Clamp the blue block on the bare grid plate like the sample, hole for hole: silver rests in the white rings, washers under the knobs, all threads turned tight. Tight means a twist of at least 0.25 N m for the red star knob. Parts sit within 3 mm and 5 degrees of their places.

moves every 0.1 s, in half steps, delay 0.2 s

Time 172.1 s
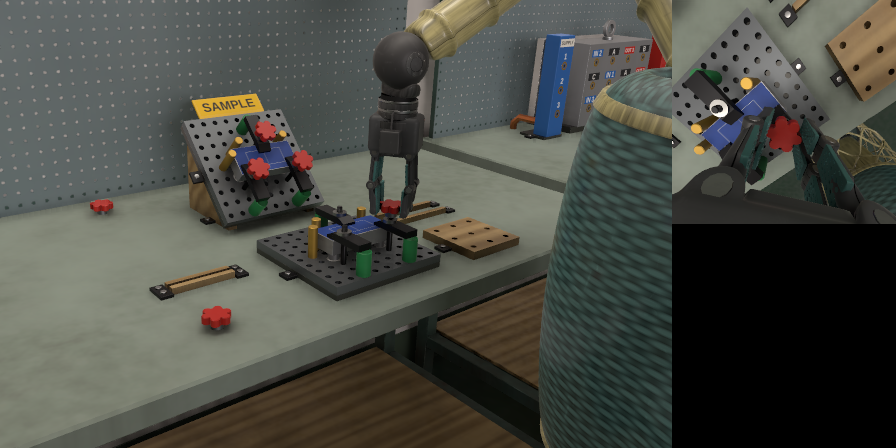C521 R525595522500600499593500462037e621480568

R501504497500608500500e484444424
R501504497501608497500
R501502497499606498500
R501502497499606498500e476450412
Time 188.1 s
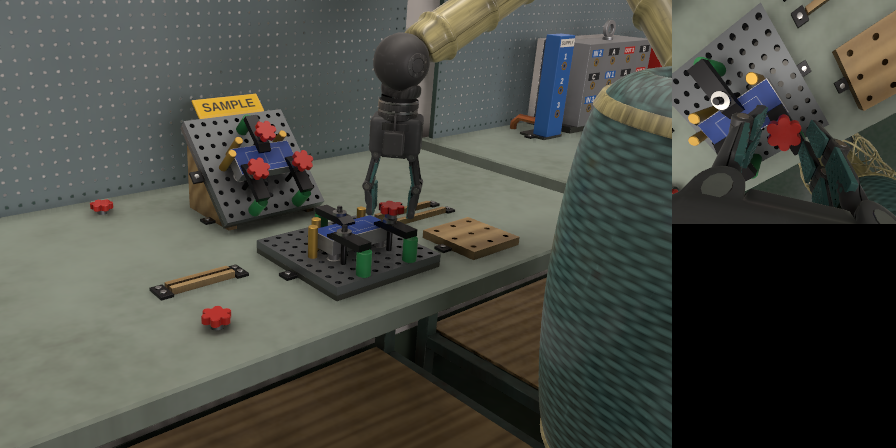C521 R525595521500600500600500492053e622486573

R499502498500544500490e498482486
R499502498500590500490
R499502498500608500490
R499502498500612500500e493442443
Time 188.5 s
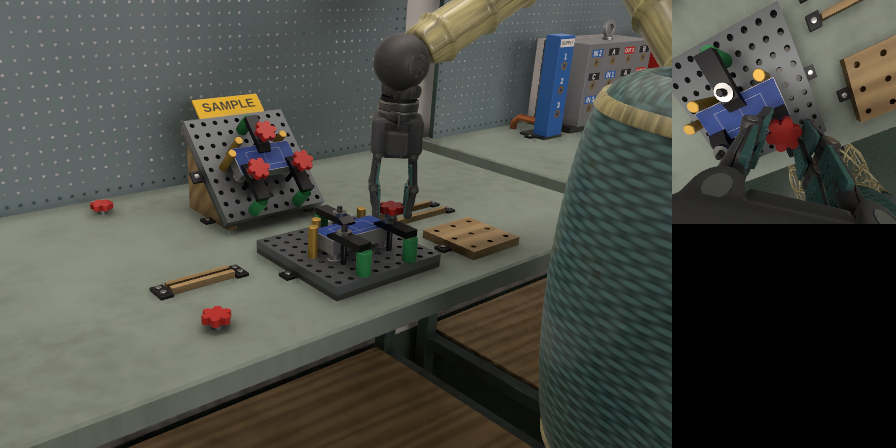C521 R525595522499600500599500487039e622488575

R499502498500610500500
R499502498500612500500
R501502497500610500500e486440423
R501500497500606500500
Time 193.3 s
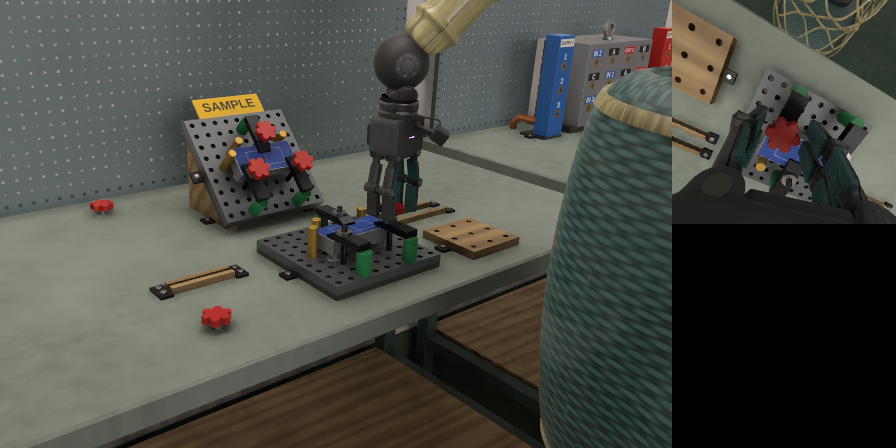C521 R525595522500600500444500417053e613455531

R499500498500390500500
R500502500500392500500e518560586
R500500500500392500500
R499500498500390500500
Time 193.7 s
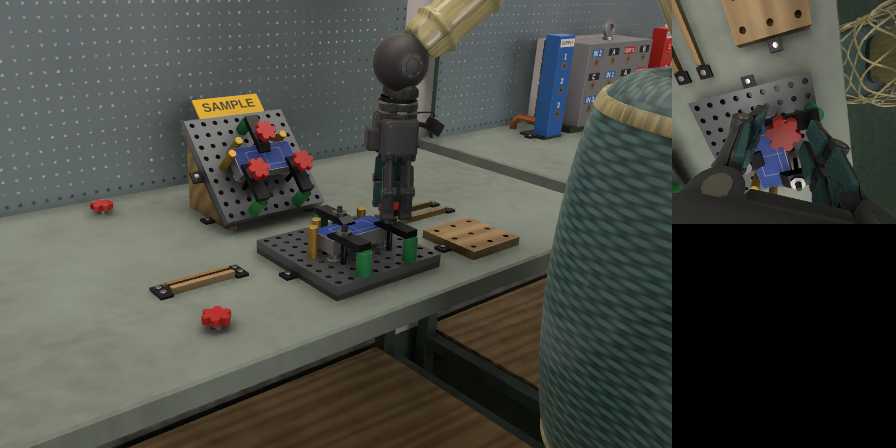C521 R525595522500600500524500403053e618467551

R499500498500390500500e509564571
R500502500500390500500
R501502502500392500500
R499500498500398500460e503556549
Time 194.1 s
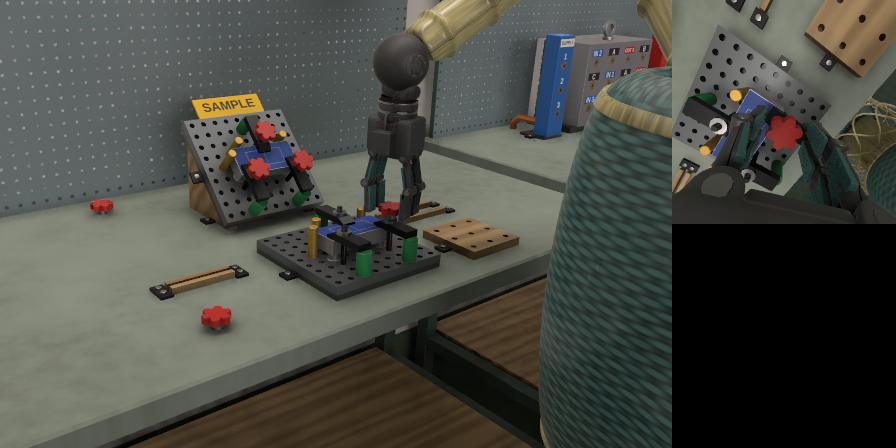C521 R525595521500600500583500444053e621480568

R499500498500438500460
R500504500499486498460
R500502500500542500460
R500502500500588500500e497456461
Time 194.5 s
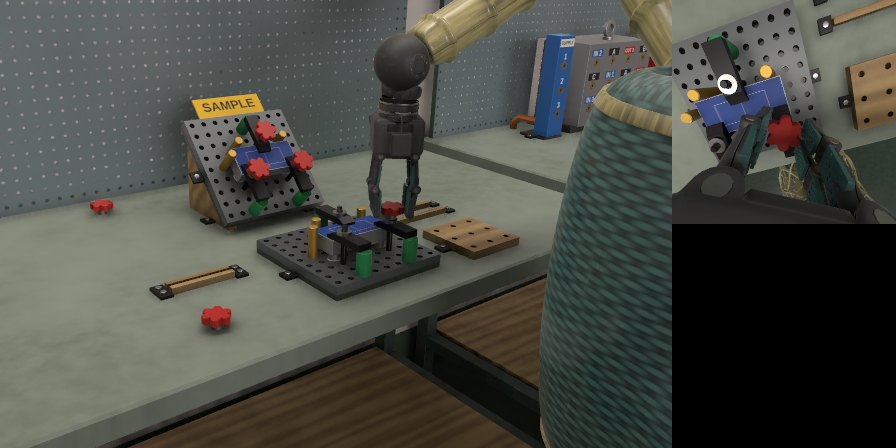C521 R525595521499600500600501509041e622491577

R500502500499610498500
R500502500500614500500
R500502500500612500500e490438436
R500502500499612498500
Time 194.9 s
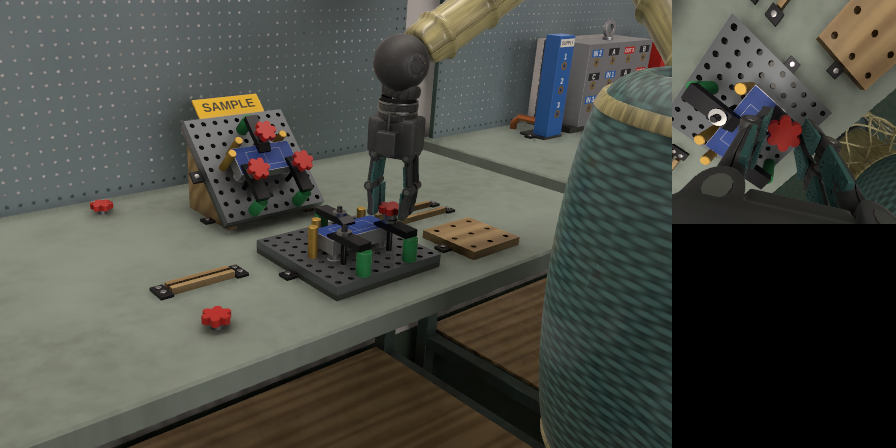C521 R525595522499600499586500448040e621483571

R502502499499612498500e484440424
R501502497501612497500
R501502497501612497500e479444413
R503502496499612498500
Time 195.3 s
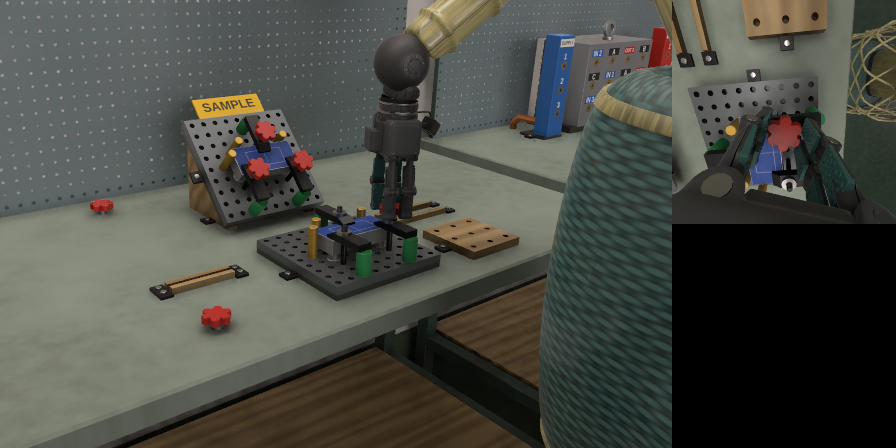C521 R525596522499600499519499402040e619470556

R503502496499610498500
R503500496501612497500
R503500496501612497500e469460395
R504500494501614497500
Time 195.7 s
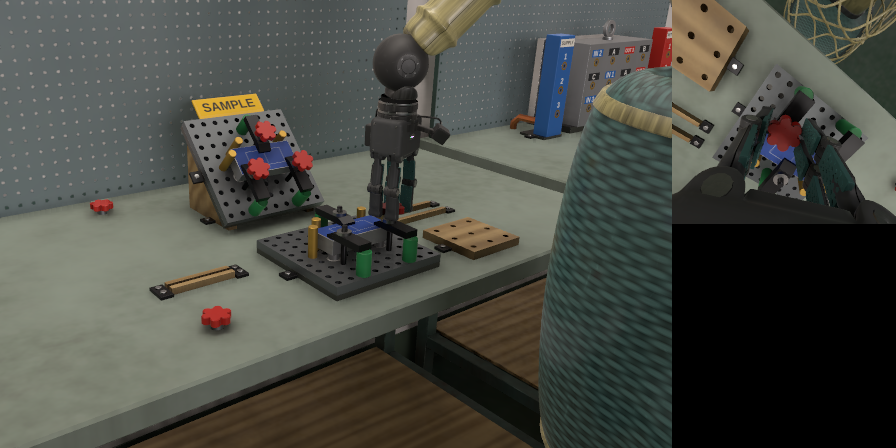C521 R525596522499600499448499414040e615458537

R504500494501612497500
R504500494501606497500e465480402
R504500494500580496500
R502500495500552496500
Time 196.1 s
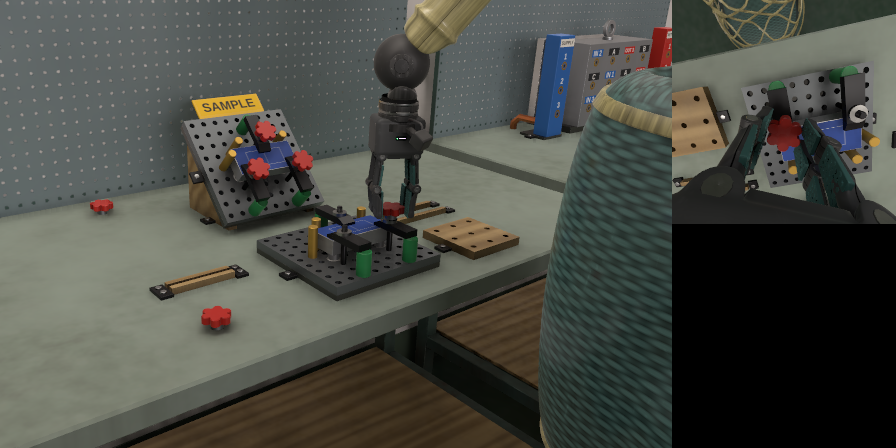C521 R525596522498600499402498482040e608450514

R502500495498540496500
R502500495498538496500
R502500495498538496500
R504500494498542496500
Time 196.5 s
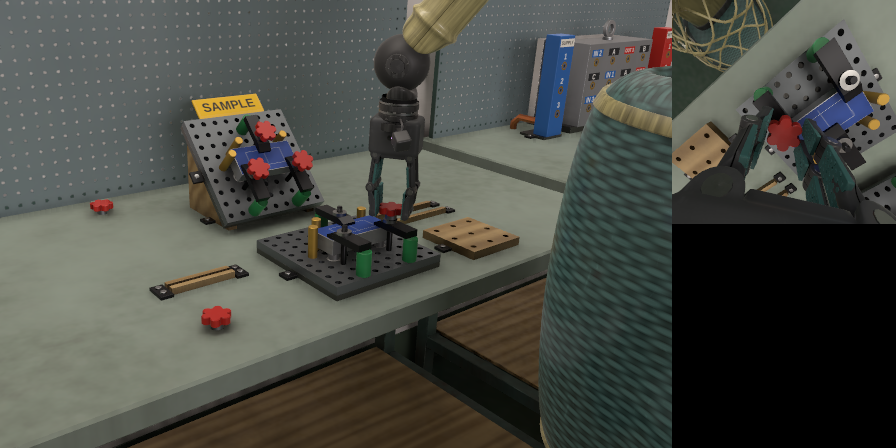C521 R525596522498600500404499528040e604449502

R503500492498568496500e477500442
R503500492498588496500
R503500492498562496500
R503500492498524496500
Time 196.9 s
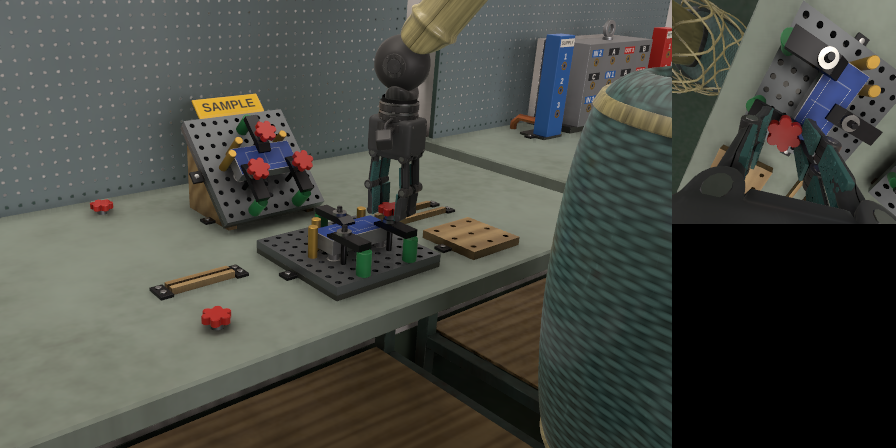C521 R525596522498600500427499568040e600448492

hold
hold
R502498499500500500500
hold
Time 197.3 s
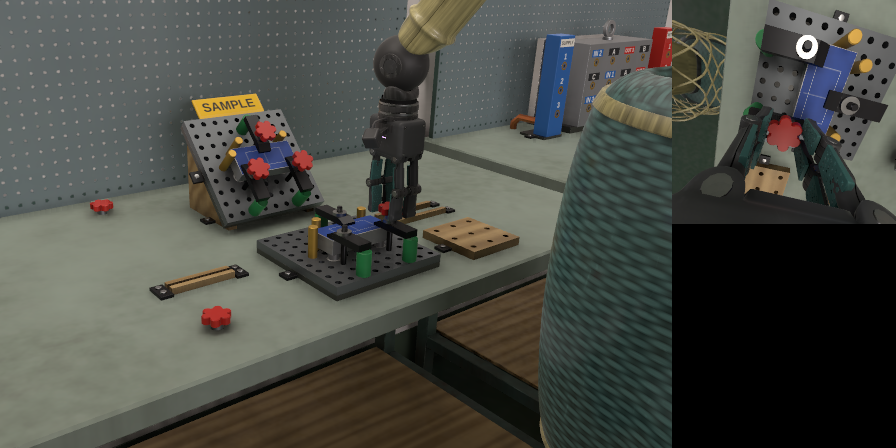C521 R525596522499600501441499581040e597449484

hold
hold
R500500500
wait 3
R501500497497454499513
R502500495497406499500
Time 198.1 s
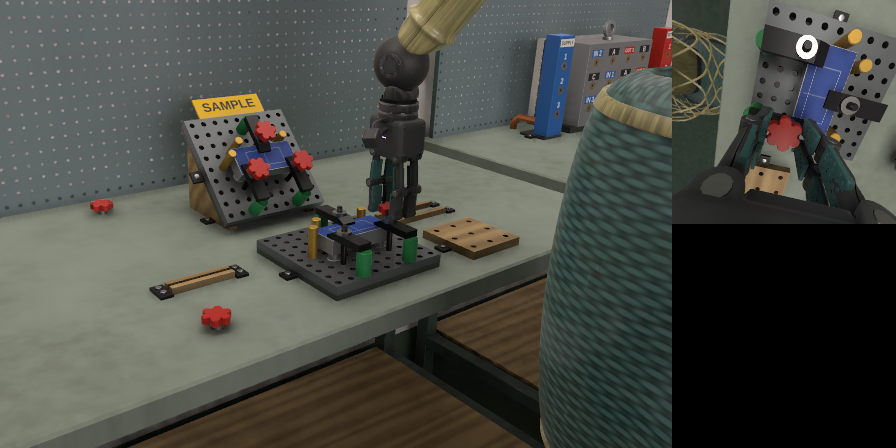C521 R525596523499600501441499581040e597449484

R503500496497388499500e539500603
R499498498500390500500
R497498499501390502500e537512602
R498500501498392501500
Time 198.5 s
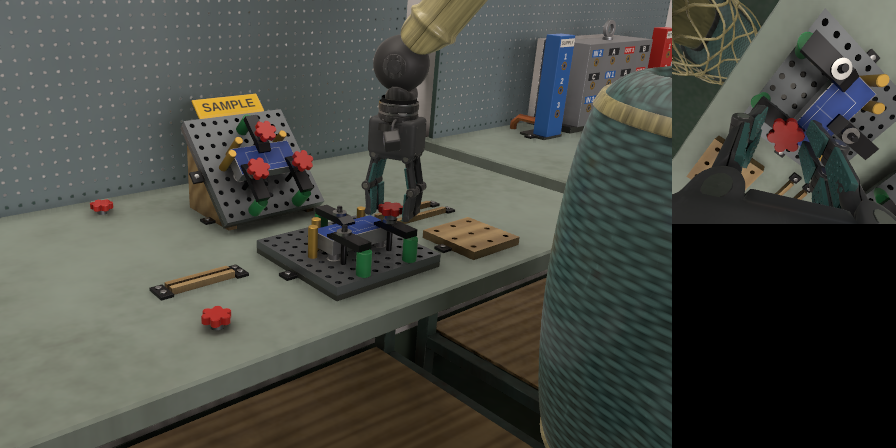C521 R525596522500600499407500538053e602448499

R501500502498392501500
R498500501500390500500e530530601
R499500498500390500500
R498502501500392500500
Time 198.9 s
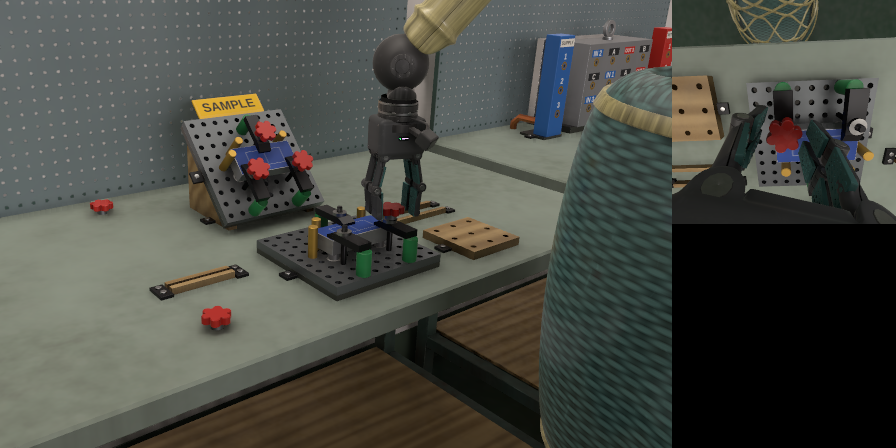C521 R525596522500600499406500466053e610452521

R499502503498392501500e526548598
R500500500498392501500e525556601
R500500500500390500500
R500500500501390502500e517558583
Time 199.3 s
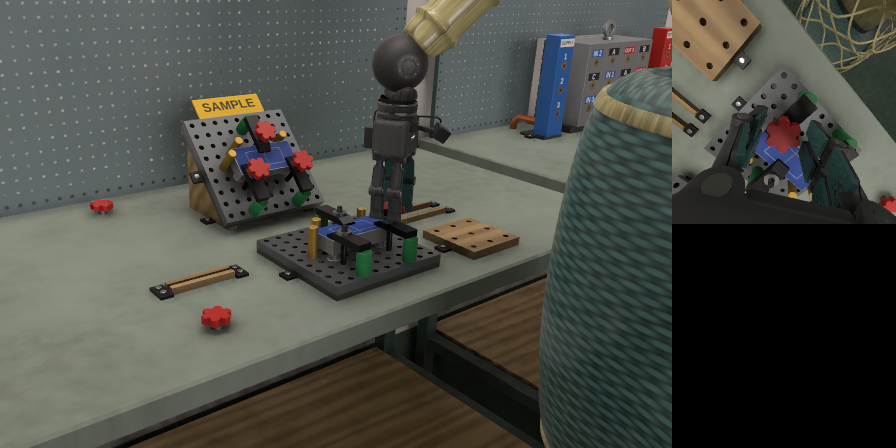C521 R525596522500600500462500408053e616461542

R498500496500390500500
R500500500500390500500e511564575
R500500500500390500500
R500500500500392500500e508562560
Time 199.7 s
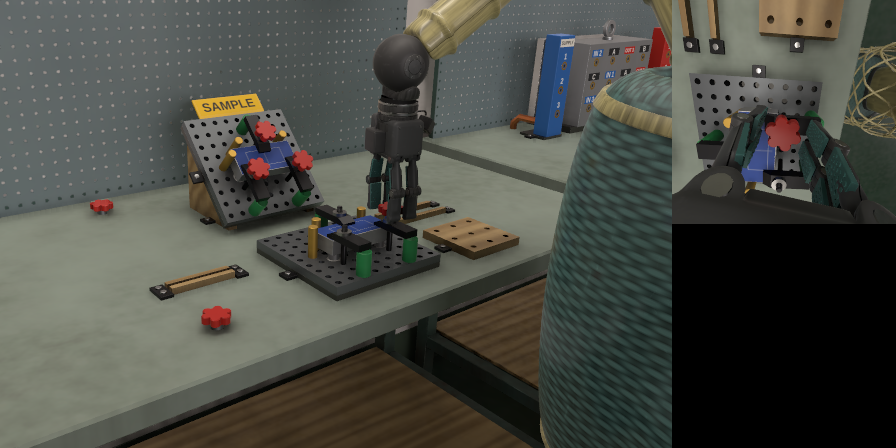C521 R525596521500600500552500415053e620474561

R499500498500390500500
R500502500500396500460e504558547
R500502500500436500460
R499502498500486500460
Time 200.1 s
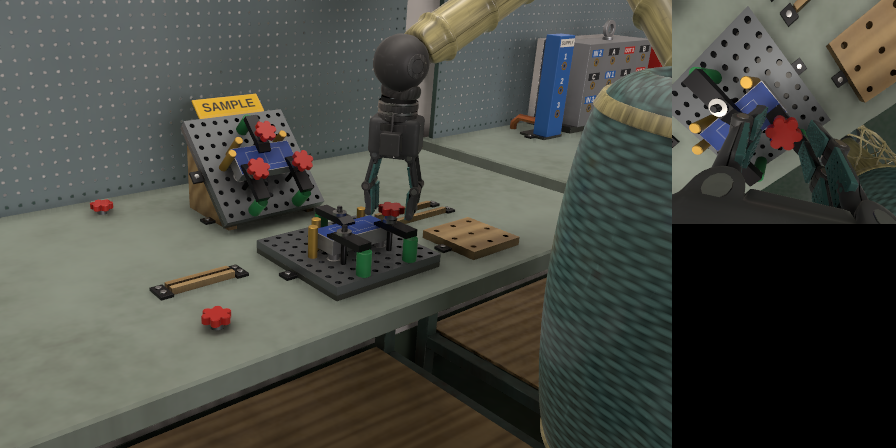C521 R525596522500600500598500482053e622487574

R499500498500544500460
R499500498500588500490e496454464
R499500498500608500490
R499500498500612500490
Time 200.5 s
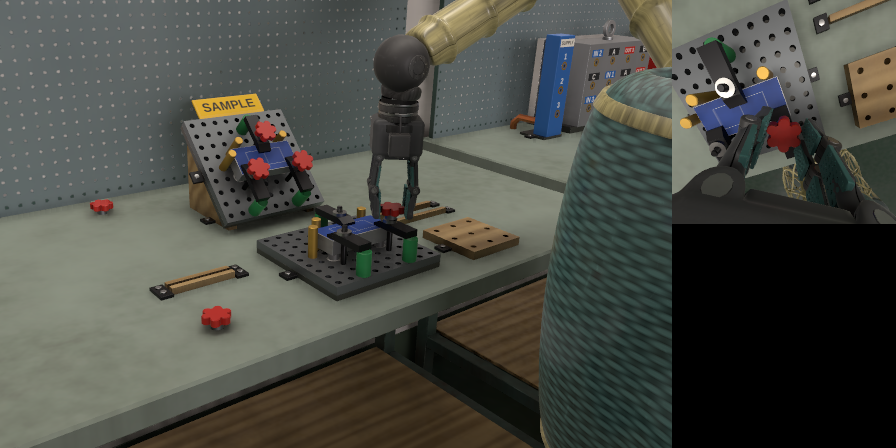C521 R525596522499600499600501496041e622489576

R499500498500612500500e491440438
R499500498499610498500
R499500498499612498500
R499500498499610498500e485442421
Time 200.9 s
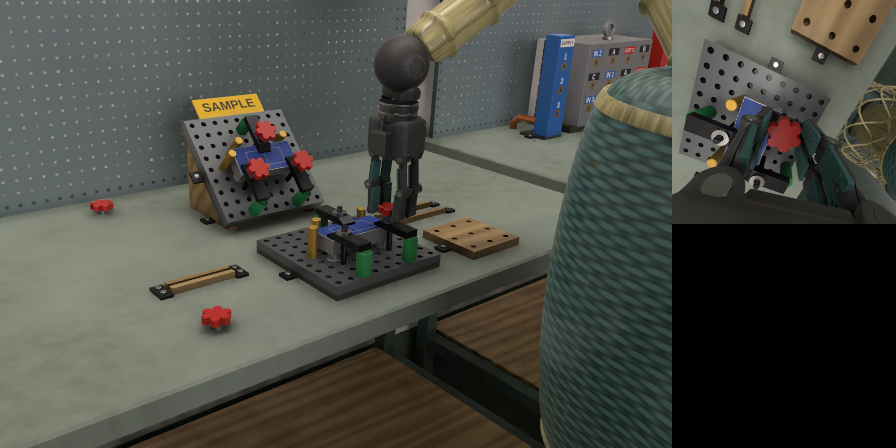C521 R525596522499600499572500431041e620477564

R499500498500608500500
R501500497500610500500e479448413
R501500497501612497500
R501500497501610497500
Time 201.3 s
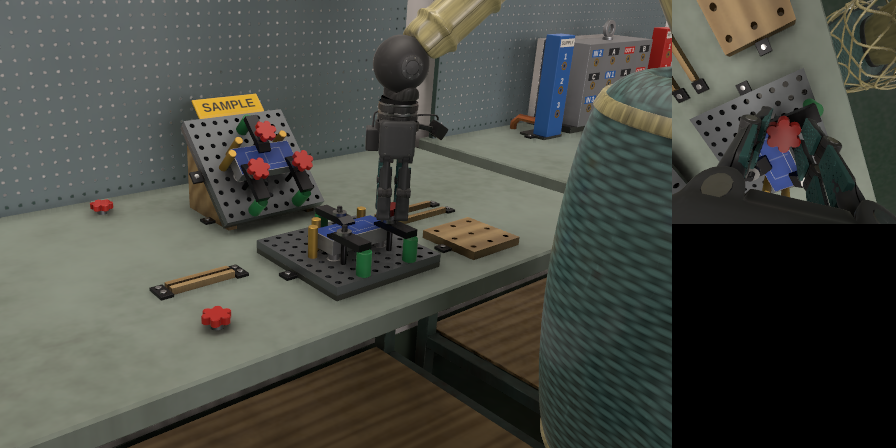C521 R525596522499600499487499401041e617464547

R501500497501610497500e472460398
R501500497501608497500
R503498496501610497500e466470394
R503498496503610496500
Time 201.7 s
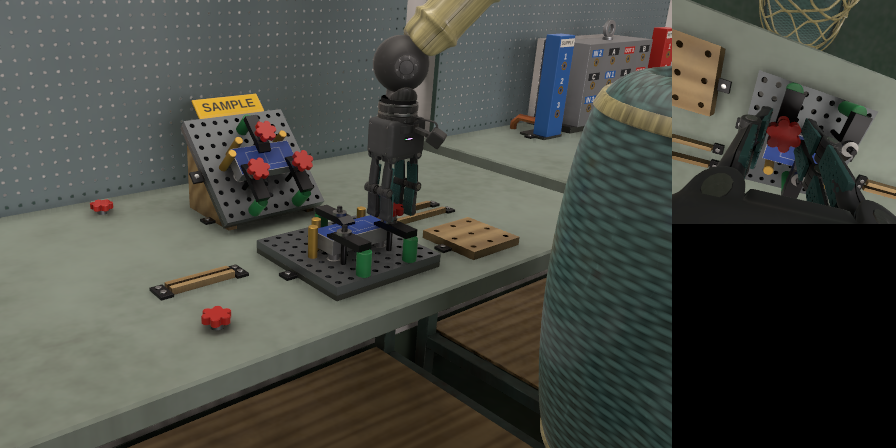C521 R525596522499600499424498435041e612454527

R503498496502610495500e463482393
R505498496500608496500
R505498496500608496500
R505498496500602496500
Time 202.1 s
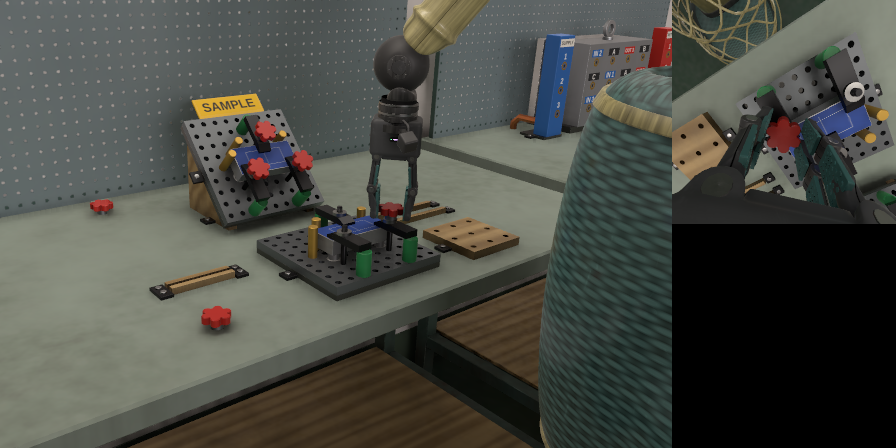C521 R525596522498600499403499524040e605449505

R505498496500564496500e477502442
hold
R506498495
hold
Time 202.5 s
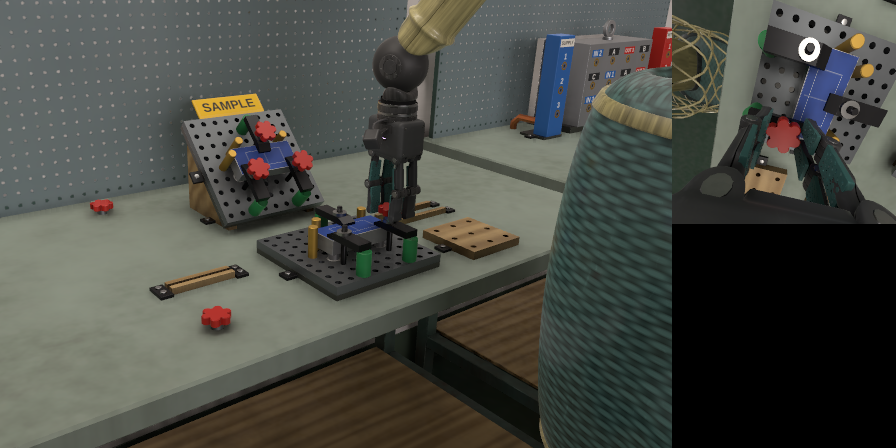C521 R524596522499600500438499579040e598449487

R501498497500500500500
hold
hold
hold
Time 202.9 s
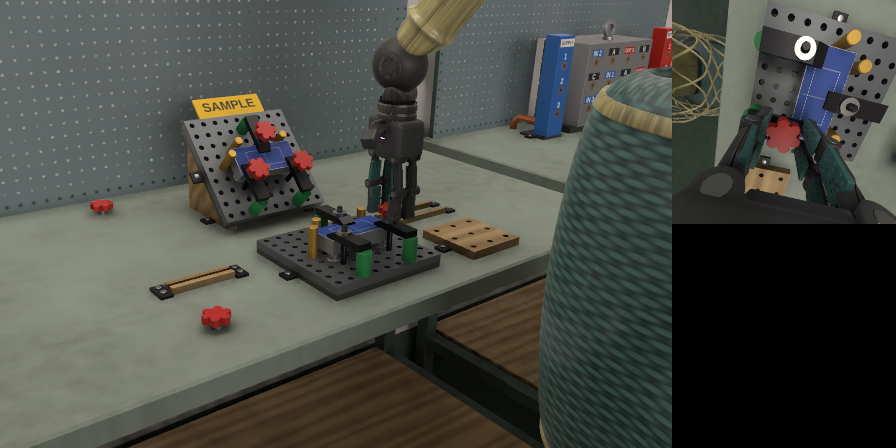C521 R524596522499600500442499581040e597449486

R500500500500500500500
hold
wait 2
R502500499500490500513
R503498496499450498500
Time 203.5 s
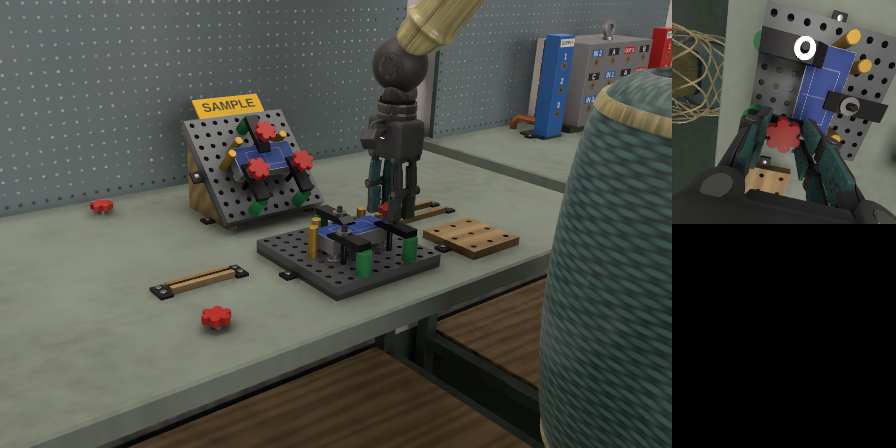C521 R524596522499600500442499582040e597449486

R505498496499410498500
R504500500498392501500e540502600
R500500500498392501500
R498500501498390501500e537514607
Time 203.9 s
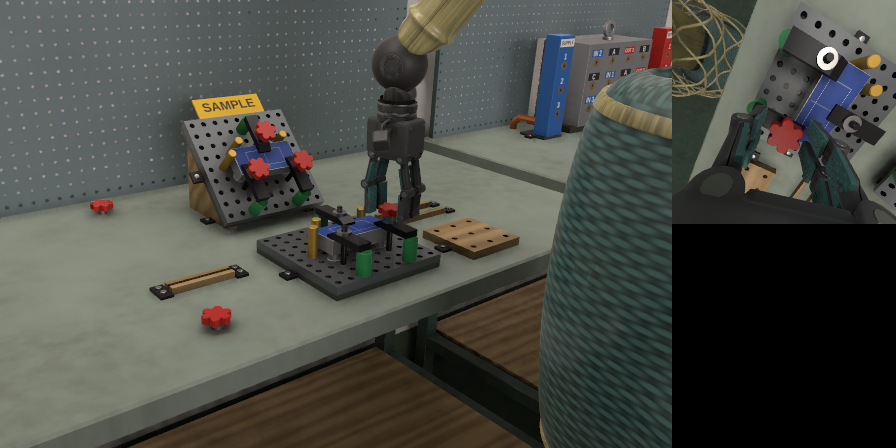C521 R525596522500600500417500556053e601449494

R498500501500390500500
R500500500501390502500e532526602
R500500500499390503500
R500500500500390500500
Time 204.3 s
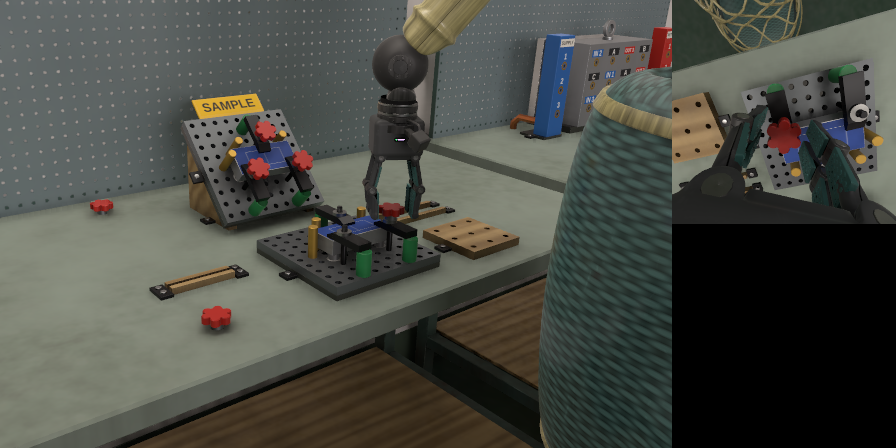C521 R525596522500600499403500476053e608451517

R498500501500390500500e524546599
R497500499500390500500
R500500500500392500500e521556596
R499500498500392500500
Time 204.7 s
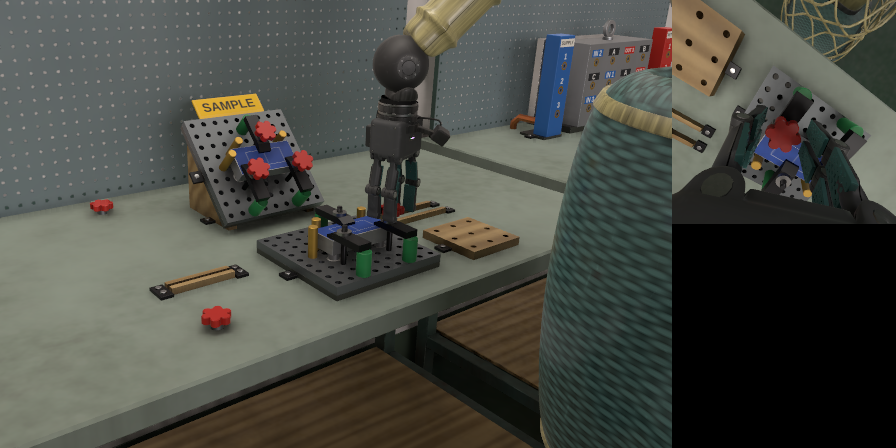C521 R525596522500600500444500417053e615459539

R499502498500390500500
R500502500500390500500e514562577
R500500500500392500500
R500500500500392500500e509564566
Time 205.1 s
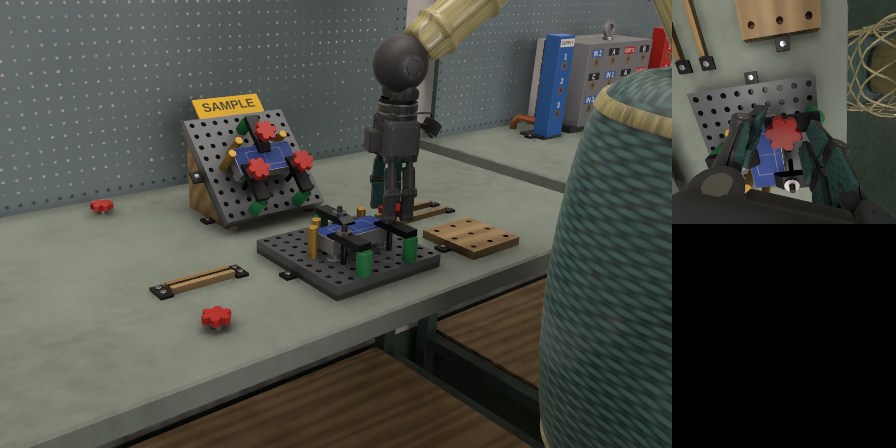C521 R525596521500600500534500406053e619471558

R499500498500390500500
R500500500499388498500e506562555
R500500500499398498500
R500500500500436500500
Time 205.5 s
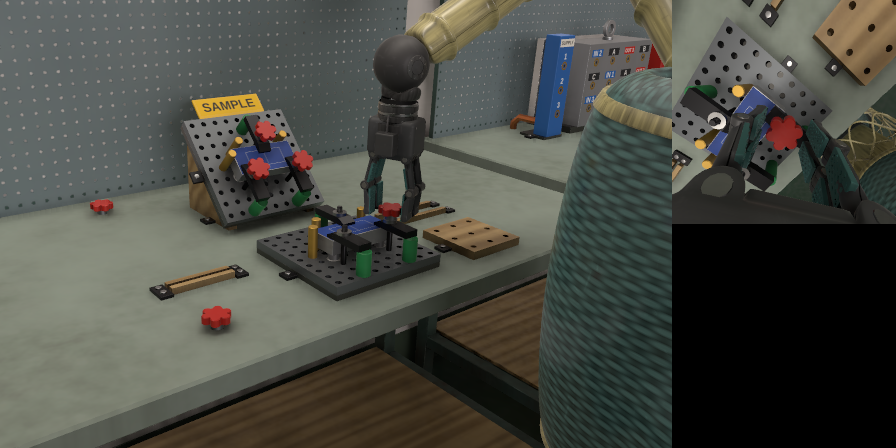C521 R525596521499600500588500453053e621485572

hold
R499500498500498500500
R499500498500500500460
R500502500500500500460
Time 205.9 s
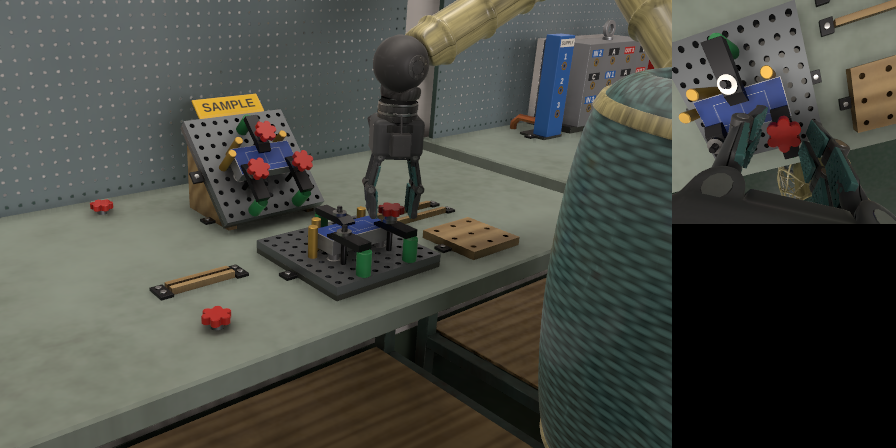C521 R525596522500600500599500510053e622492578

R499502498500500500460
R499500498
hold
R500500500500502500460
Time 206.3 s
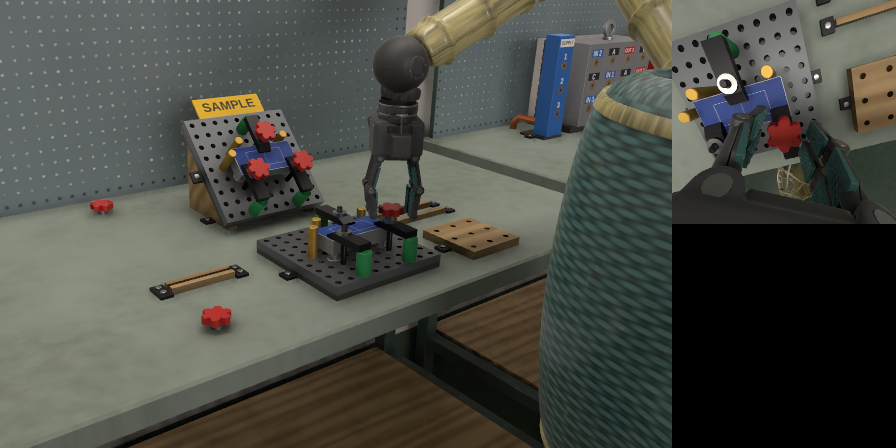C521 R525596522500600500599500511053e621492578

R500500500500502500490
R500500500500500500490
R500500500500508500490e502502504
R500500500500546500500e501482488
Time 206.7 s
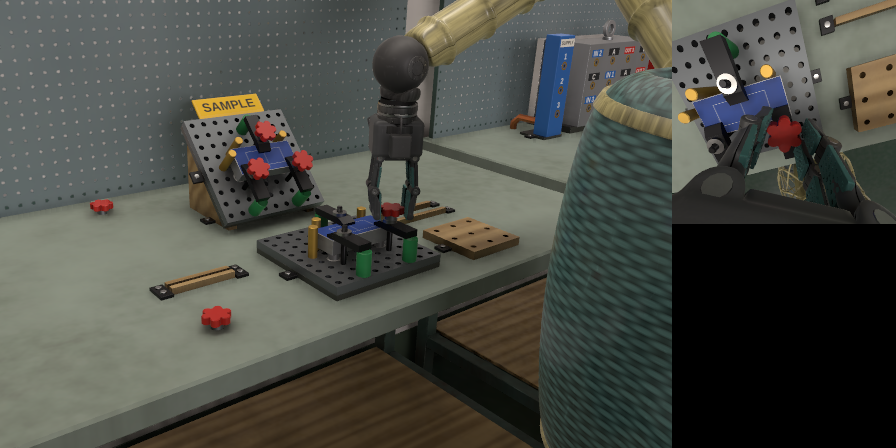C521 R525596522500600500600500510040e621492578

R499500498500588500500
R499500498500608500500e498444453
R499500498500610500500
R502500499500610500500e492438440
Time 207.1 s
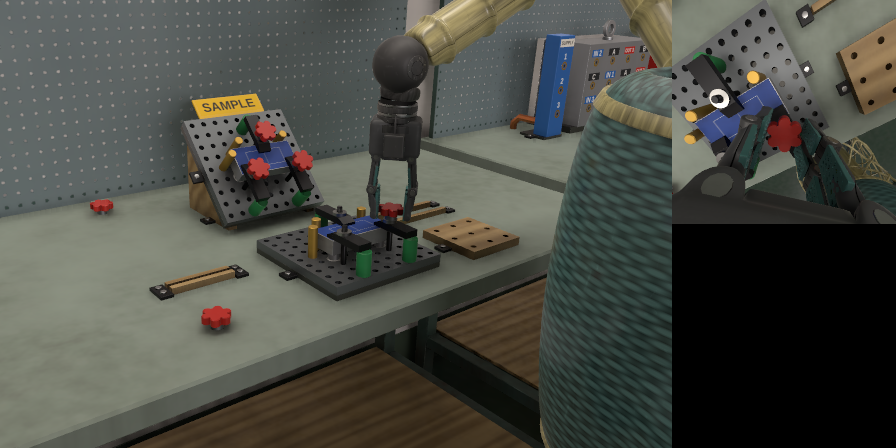C521 R525596522500600499597500476040e621488574

R500500500500482500500
hold
hold
hold
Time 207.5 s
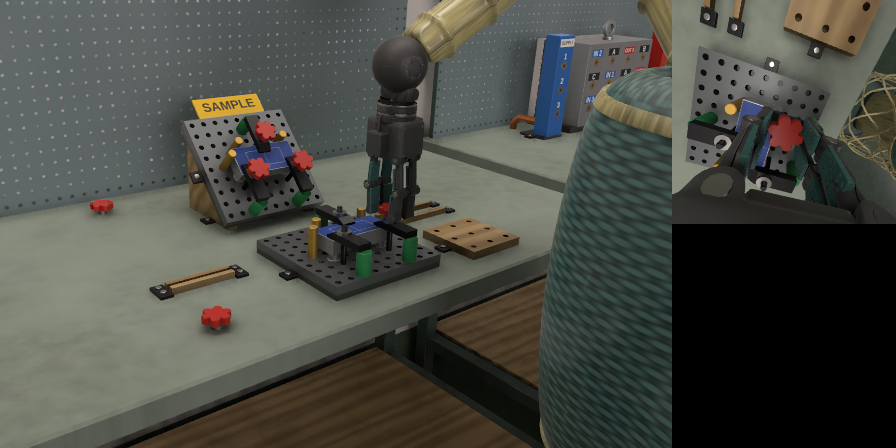C521 R524596522499600499565500424039e620480567

hold
R503500501500510500500e501500497
R503500501500524500500e500494491
R503500501499530498500
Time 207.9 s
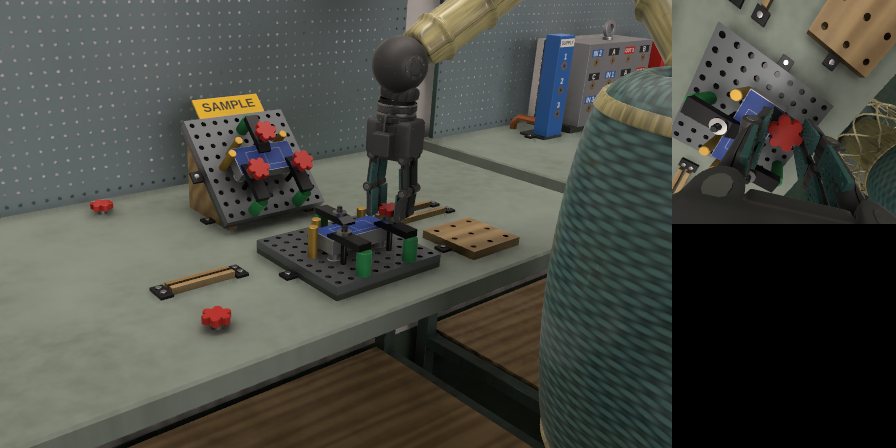C521 R525596521499600499583500445039e621482570

R502500499499532498500
R502500499499534498500
R502500499499532498500
R502500499499520498500
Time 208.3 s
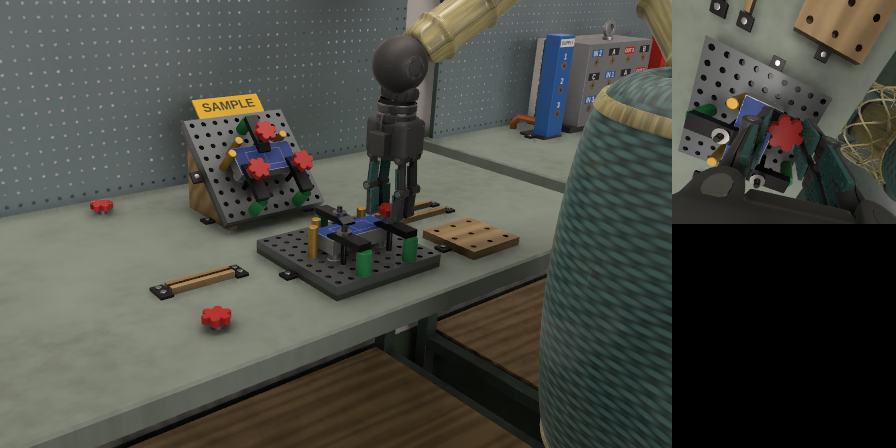C521 R525596522499600499571500430039e621480567

hold
hold
hold
hold
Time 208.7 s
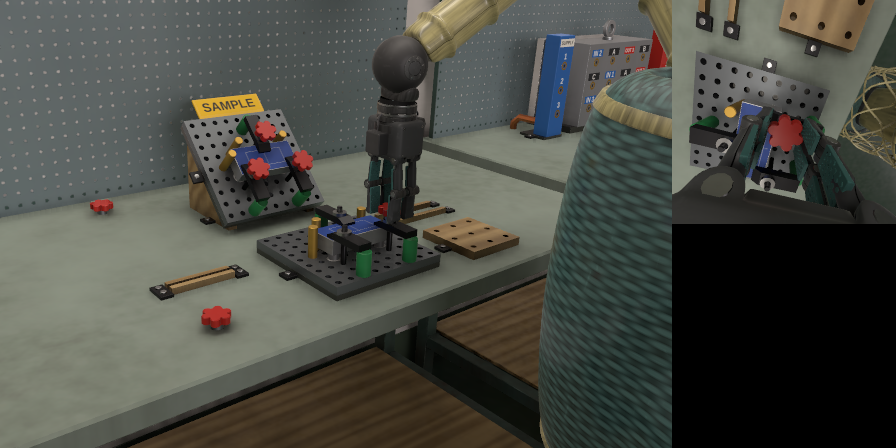C521 R524596522499600499561500421039e620477564

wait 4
R502500499499512498500
R502500499499522498500e498492490
R502500499499524498500
R504500498499524498500
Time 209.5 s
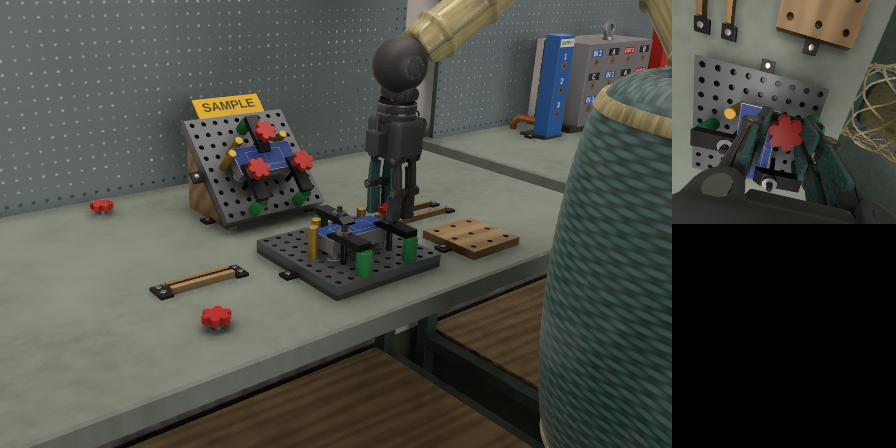C521 R524596522499600499557500418039e620477564

R504500498499520498500
R504500498499516498500
R504500498499514498500
R503500496500512500500
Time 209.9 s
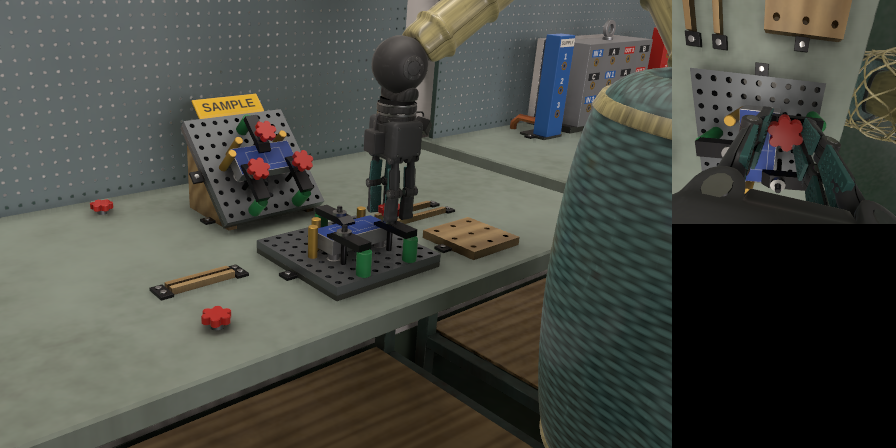C521 R524596522499600499546499411039e620475562

R501500497500508500500
R501500497499508498500
hold
hold
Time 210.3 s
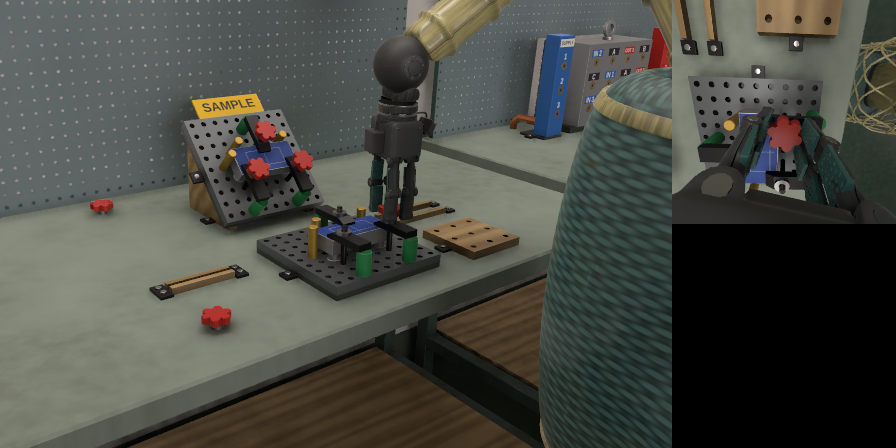C521 R525596522499600499540499408039e620473560

R499500498500502500490
hold
hold
hold
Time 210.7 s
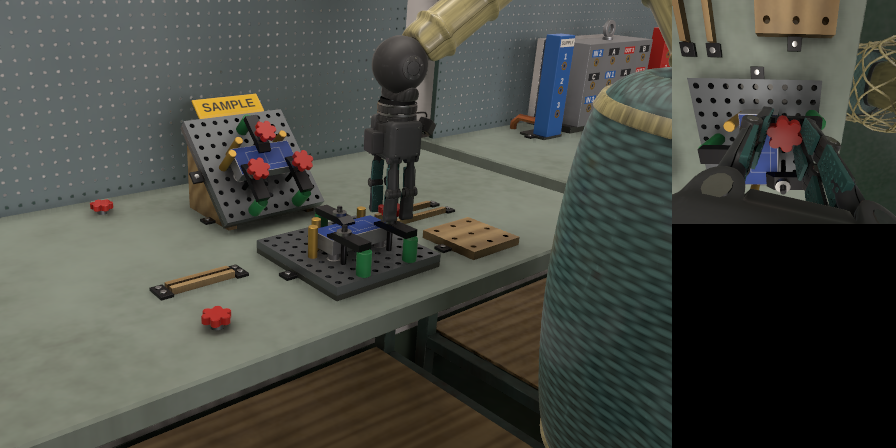C521 R525596522500600499539499408038e619473560

hold
R501500497500512500500e500498496
R501500497500524500500
R499500498500526500500
R499500498500528500500
R499500498500524500500
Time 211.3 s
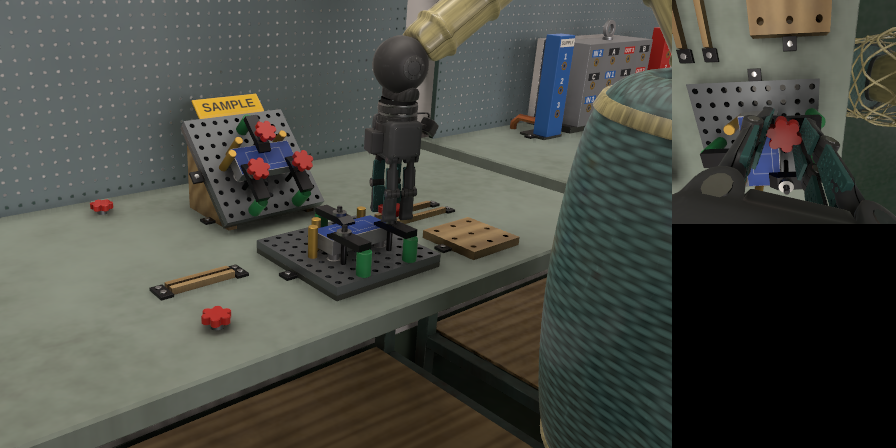C521 R525596522500600499532499405037e619472558

R500500500500500500500
hold
R500500500500494500500
hold
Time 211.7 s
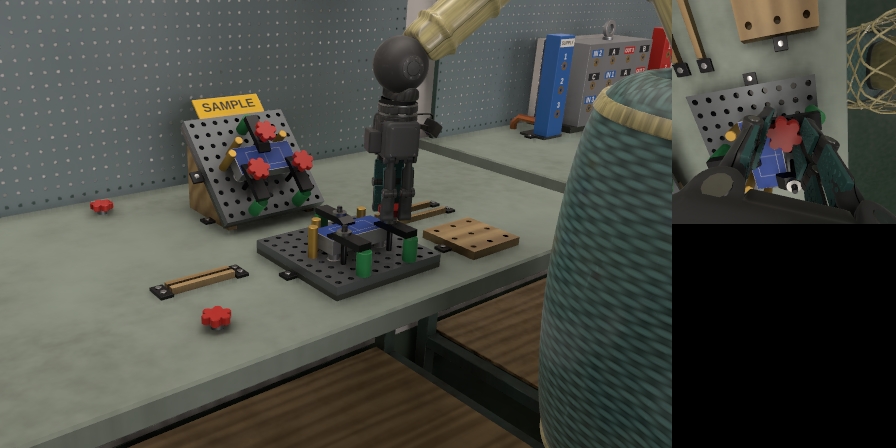C521 R525596522500600499522499402037e619470556

hold
R500500500500496500516
hold
hold
hold
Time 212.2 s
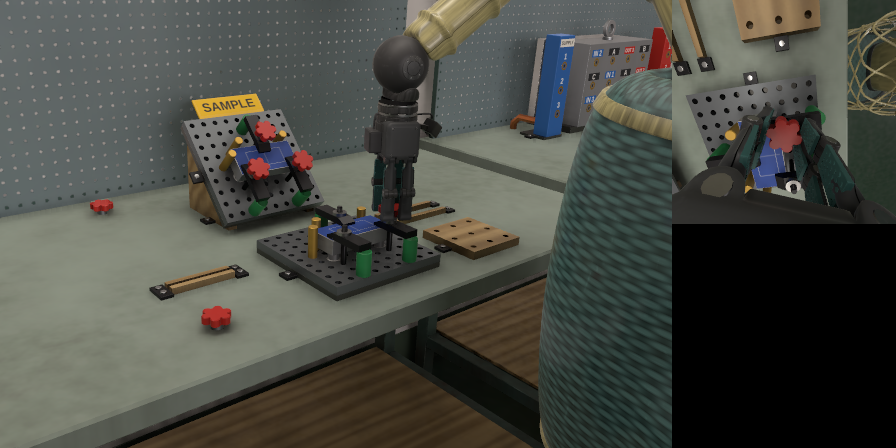C521 R525596522500600499523499403045e619470556

hold
R499488498
R499474498
R494460492500498500500
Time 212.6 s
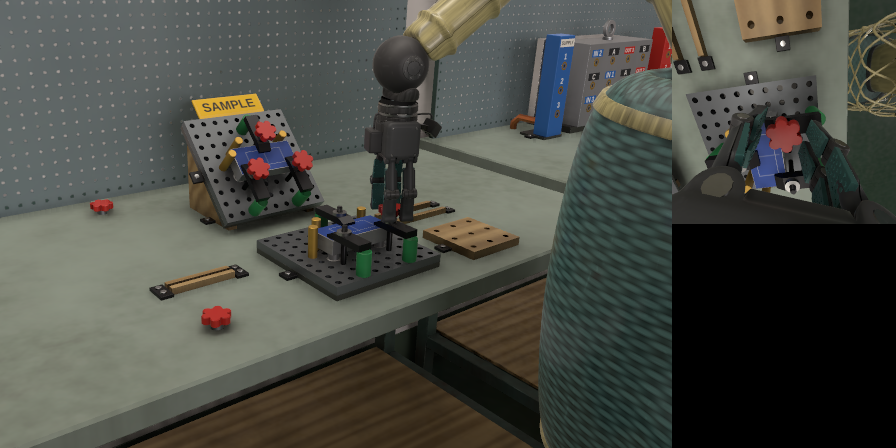C521 R525596522500600499524499403053e619471556

R484454485500494500500e506494495
R462470465500486500500e472502493
R440498442500478500500e431510486
R427516428500472500500e409516481
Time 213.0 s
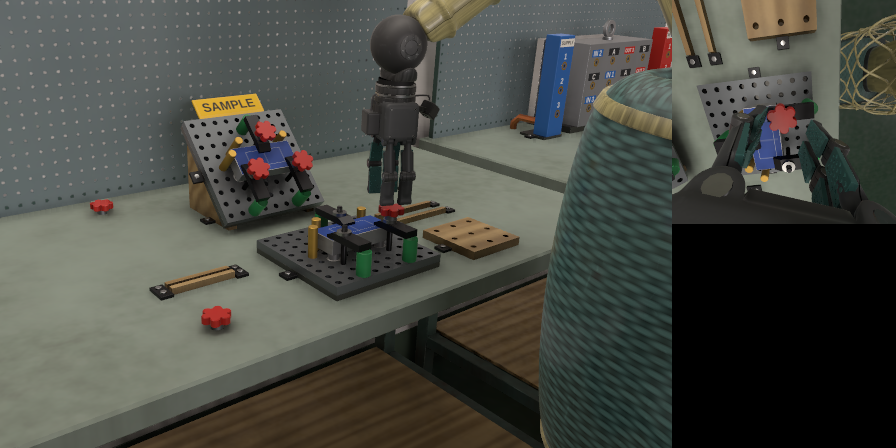C521 R522587519499600499527499404053e622469555

R426518426500470500500e407520480
R427516428501470502500e408524479
R427518428499470503500
R426518426498470501500
